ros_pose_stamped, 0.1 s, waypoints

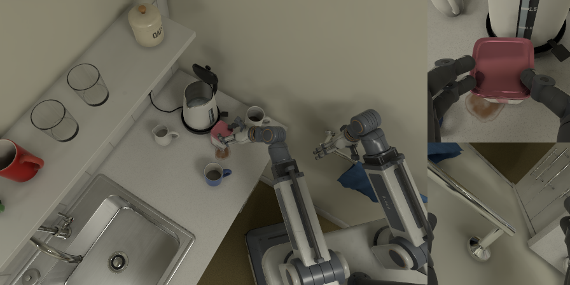R 428 -74 1082, 0 0 -100, 0 100 0, 126, tips 0 -75 146, 12 74 147, -12 74 147. L 614 309 1045, 49 54 -68, 65 -75 -12, 46, tips 0 32 145, 12 -32 146, -12 -32 146. Camera 143 467 2137, 37 -8 -93, -23 -97 0
right_pose: {position: {x: 0.4283, y: -0.0740, z: 1.0820}, orientation: {x: 0.000, y: 1.000, z: 0.000, w: 0.000}}
right_gripper: {position: 0.1261}
right_thumb: {thumb_x: 0.0000, thumb_y: -0.0749, thumb_z: 0.1456}
right_index: {index_x: 0.0115, index_y: 0.0736, index_z: 0.1467}
right_middle: {middle_x: -0.0115, middle_y: 0.0736, middle_z: 0.1467}
left_pose: {position: {x: 0.6137, y: 0.3091, z: 1.0455}, orientation: {x: -0.868, y: -0.298, z: -0.350, w: 0.189}}
left_gripper: {position: 0.0460}
left_thumb: {thumb_x: 0.0000, thumb_y: 0.0316, thumb_z: 0.1450}
left_index: {index_x: 0.0115, index_y: -0.0315, index_z: 0.1463}
left_middle: {middle_x: -0.0115, middle_y: -0.0315, middle_z: 0.1465}

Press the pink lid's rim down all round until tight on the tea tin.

right_pose: {position: {x: 0.4287, y: -0.0726, z: 1.0817}, orientation: {x: 0.000, y: 1.000, z: 0.000, w: 0.000}}
left_pose: {position: {x: 0.6141, y: 0.3111, z: 1.0435}, orientation: {x: -0.870, y: -0.299, z: -0.345, w: 0.189}}
left_gripper: {position: 0.0462}
left_thumb: {thumb_x: 0.0000, thumb_y: 0.0321, thumb_z: 0.1452}
left_index: {index_x: 0.0115, index_y: -0.0317, index_z: 0.1462}
left_middle: {middle_x: -0.0115, middle_y: -0.0314, middle_z: 0.1459}
